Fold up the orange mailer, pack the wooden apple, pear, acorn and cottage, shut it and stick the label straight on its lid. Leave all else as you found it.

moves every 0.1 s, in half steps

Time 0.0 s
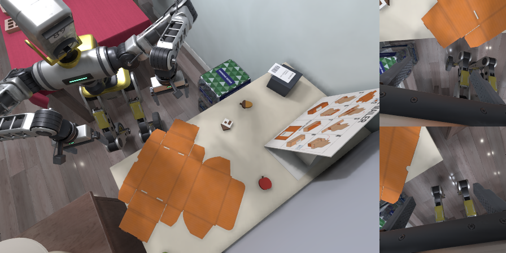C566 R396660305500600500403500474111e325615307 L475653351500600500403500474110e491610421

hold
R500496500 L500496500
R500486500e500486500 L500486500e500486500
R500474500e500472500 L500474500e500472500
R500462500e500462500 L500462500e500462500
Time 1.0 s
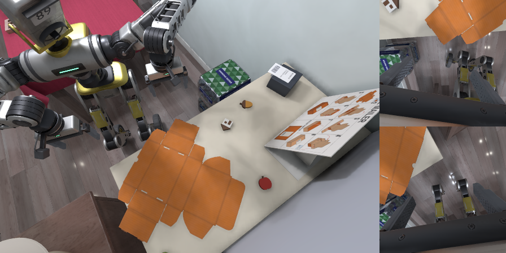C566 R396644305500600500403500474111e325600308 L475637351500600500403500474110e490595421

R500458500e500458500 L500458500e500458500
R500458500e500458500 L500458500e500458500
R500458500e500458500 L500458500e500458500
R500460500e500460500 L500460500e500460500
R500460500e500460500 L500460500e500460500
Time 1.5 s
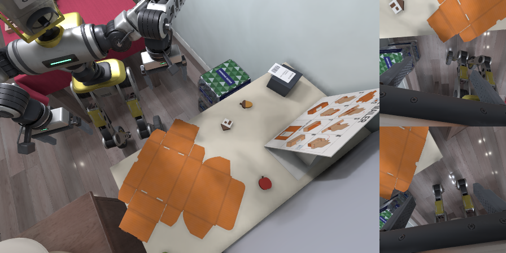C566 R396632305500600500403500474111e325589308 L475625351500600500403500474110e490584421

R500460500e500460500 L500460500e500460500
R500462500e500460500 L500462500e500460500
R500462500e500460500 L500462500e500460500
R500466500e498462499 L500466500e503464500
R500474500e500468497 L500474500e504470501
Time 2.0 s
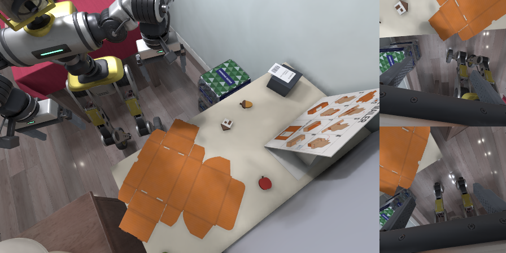C566 R396622305500600500403500474111e325578308 L475615351500600500403500474110e490573421

Re500484497
hold
R500500500
hold
hold
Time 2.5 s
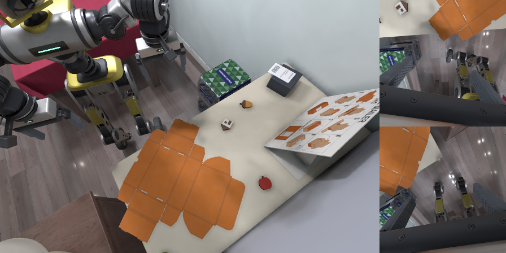C566 R396621305500600500403500474111e325576307 L475614351500600500403500474110e491571421

L500498500
R502500501
R503500505503504497500
R508502512508508494500
R516504519513510488500e493502499
R522504527519516484500e490500499
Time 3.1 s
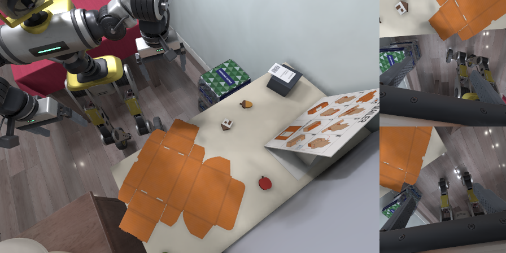C566 R398621308505600505402506479111e324577307 L475614351500600500403500474110e491571421

R527502536523522483500e489504498
R532498543530526481500e488508495
R536492547537532479500e484512494
R541486551542538478500e481512494
R545476552548542478500e480512496
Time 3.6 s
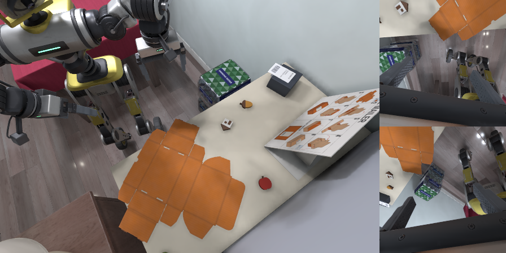C566 R407620319527592530404525511111e321579306 L475614351500600500403500474110e491571421

R546464550556548477500e477512496
R547454546565552480500e473516495
R548442536572556483500e473516495
R549432523581560488500e473518495
R547424506589564492500e473522495
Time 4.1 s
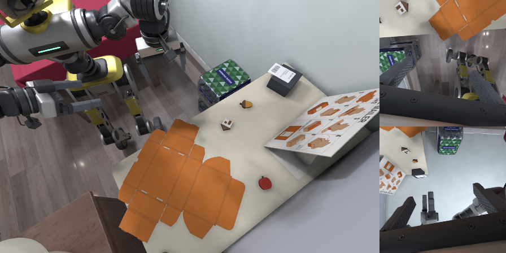C566 R422605330566552555433507574111e314582305 L475614351500600500403500474110e491571421

R541422486596564496500e469520497
R535422462605564498500e467518498
R529430438611566500500
R519444416615566504500
R508464399620564505500
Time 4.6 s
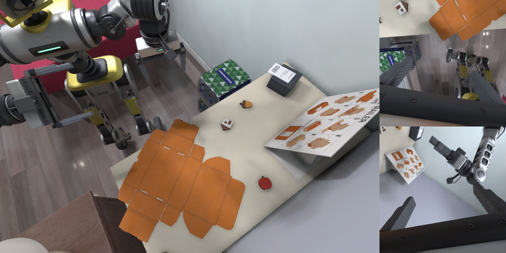C566 R429588318593508535479434572111e306587304 L475614351500600500403500474110e491571421

R494488384622564505500
R481516378625564505500
R467544376625564505500
R453572383624564506500
R439594400621566507500
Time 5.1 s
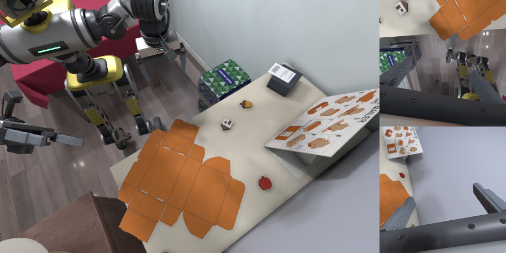C566 R421597284596509473497409459111e297592305 L475614351500600500403500474110e491571421

R426614420615566507500
R415626440610568507500
R407632464604568511500e474512509
R400632490596568514500
R396624513588566518500
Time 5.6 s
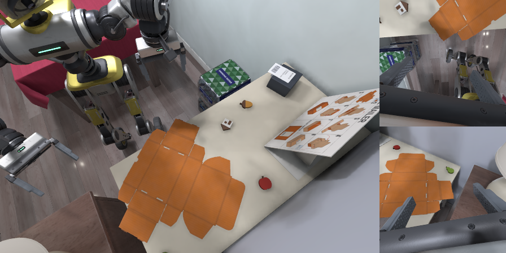C566 R396632274566557451456477413111e289598308 L475614351500600500403500474110e491571421

R395616533581564519500
R396602547573560523500
R401588557564556526500
R407572562556550527500
R413558565549544526500
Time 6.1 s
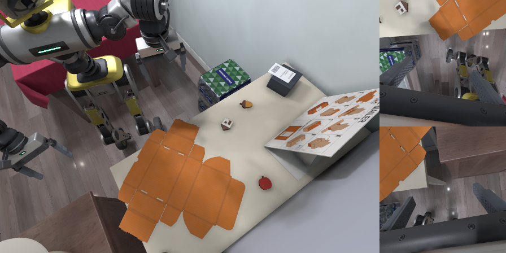C566 R372654286531590470420508440111e283601310 L475614351500600500403500474110e491571421

R422544563542540525500
R432530558534534524500
R443520551529528522500
R453514542523522520500
R464510532518516516500
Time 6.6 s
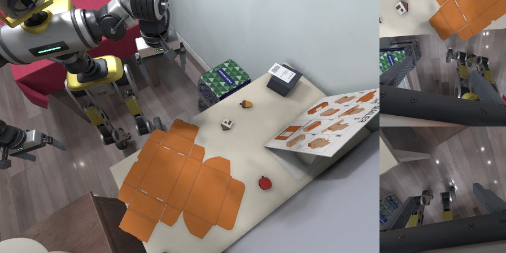C566 R353662302504600496404503471111e280602312 L475614351500600500403500474110e491571421

R475506523512510510500
R485502514506506505500
hold
hold
R501500498
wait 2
L502500501
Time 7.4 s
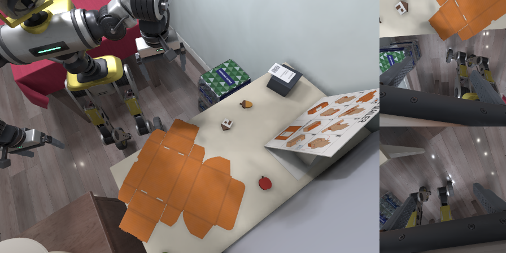C566 R351663304500600500403500475111e279602313 L475614351500600500403500474110e491571421

L504504501500498500500
L507508504499496502500
L510512503497494503500e502510510
L515516505497492503500e502512513
L516518506497490503500e504518514
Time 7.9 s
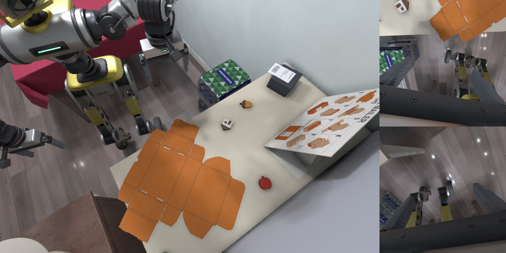C566 R351663304501600500403501475111e279602313 L477617352498600498405498470110e491574423

L518524507498488506500e507526514
L518528507498488506500e507528517
L516534506498488506500
L513538503499490507500
L510542501498490509500e509540508
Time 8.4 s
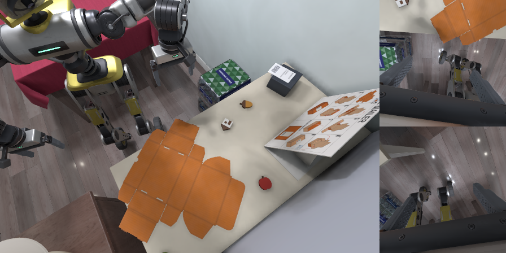C566 R351663304501600500403501475111e279602313 L481625354493600496409492460110e493582426

L505546497498490509500e510544506
L500550494498492509500e511546499
L495552490499494507500e511544494
L490552487499496507500e510544488
L484552481500498506500e513548482
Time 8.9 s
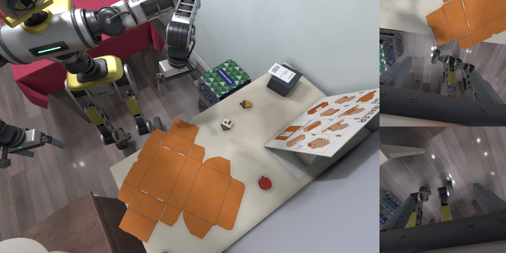C566 R351663304501600500403501475111e279602313 L481638351485599494412484454110e496594426

L480550477500502506500e514544475
L474548475502504504500e509536471
L471544475500504503500
L468542475502508501500
L470538474501508498500e508530460
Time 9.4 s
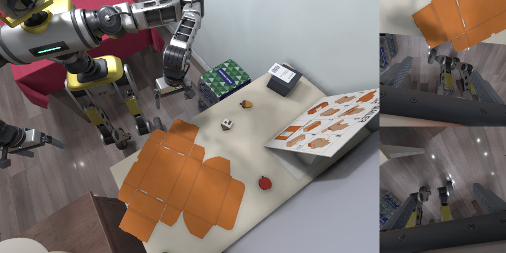C566 R351663304501600500403501475111e279602313 L474651345482598495411481458110e499604418

Re504504498 L470534474501510496500e507524458
L473530477501510493500
L476526476501510493500e504512459
L477522480502510491500
L483516483501510490500e503492466
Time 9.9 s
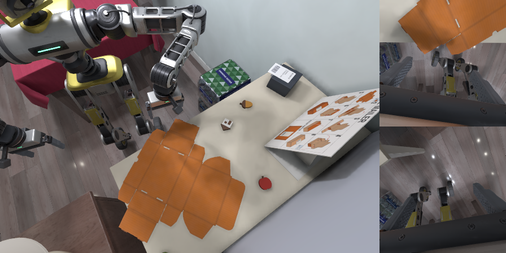C566 R351663304501600500403501475111e279602313 L467658338487599498407488466110e500609406

L485518487501508490500e503472469
L490512487501508490500
L492510491502506491500
L495510493502506491500
L498508493499506492500
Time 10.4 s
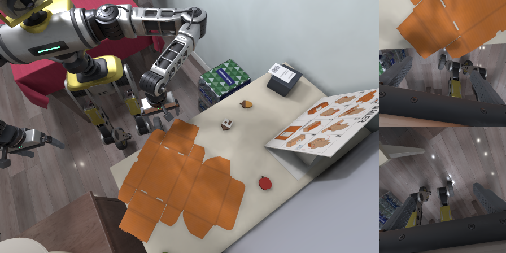C566 R351663304501600500403500475111e279602313 L464662335495600500404496472110e500606399

L500506494500504494500
L500504497501502496500
hold
hold
hold
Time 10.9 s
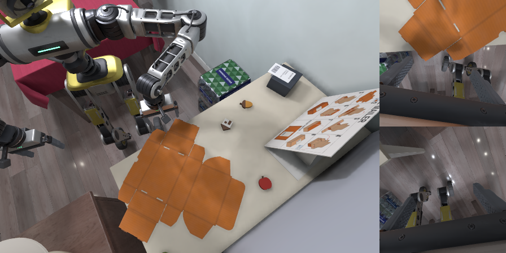C566 R351663304501600500403501475111e279602313 L464663334500600500403500474110e500607397

B493500500
B479500500
B465500500
B461500500
B470500500
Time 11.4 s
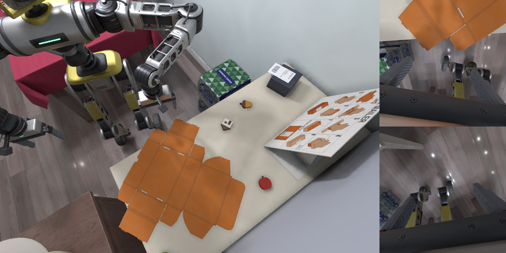C566 R347663317501600500403501475111e276602324 L461663347500600500403500474110e497607409

B486500501
L501502496500500500500 B495500510
L501502496 B495500527
L502500501 B490500545
R502498504 B486499555
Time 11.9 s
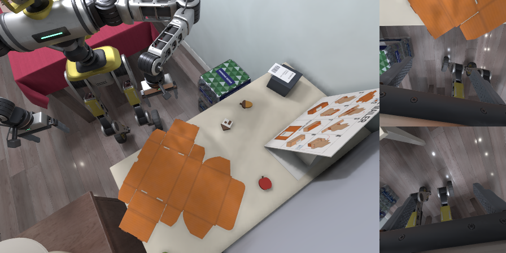C566 R353663321501600500405501468111e281602324 L464663359500600500405500467110e495607425

L500500503 B485499554
B487499545
B492500528
B497500512
L500500494 B501500510
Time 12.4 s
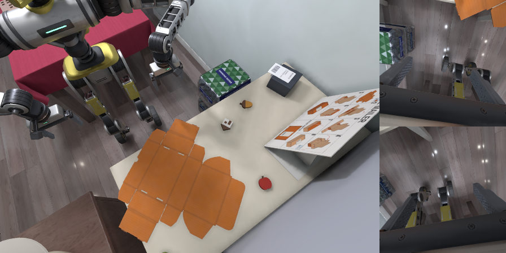C566 R365663326500600500411500455111e293602319 L470663379500600500411500455110e491607448

R498500499 L500500497 B503500522
R500500500 B504500538
B505500550
R503500500 L502500501 B505501560
B506501568
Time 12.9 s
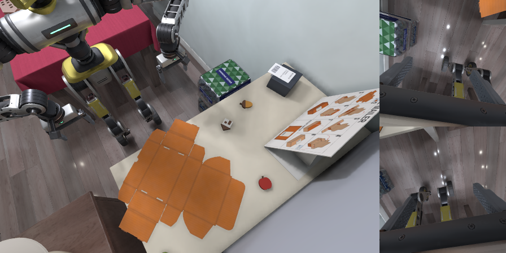C566 R378663325501600500417501444111e311602308 L475663391500600500417500444110e487607465

R502500501499498502500 L500500503 B507500573
B507500575
R500500500500500500500 B506501574
B506501570
B506500563
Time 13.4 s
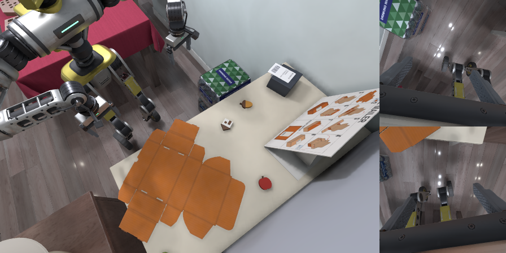C566 R409663332500600500438500422111e347602295 L483663423500600500437500422110e474607495

B505500554
B504500543
R498500499 L500500500 B503500530
B501500516
R497500497 L501500496 B504500502
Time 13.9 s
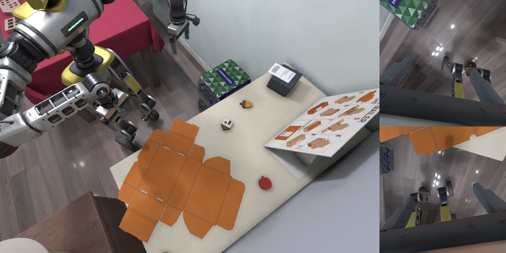C566 R423663337500600500449500414111e367602293 L483663438500600500449500414110e463607508

L500500497 B515500489
B530499477
B544499467
L503502497 B553498460
B558498456
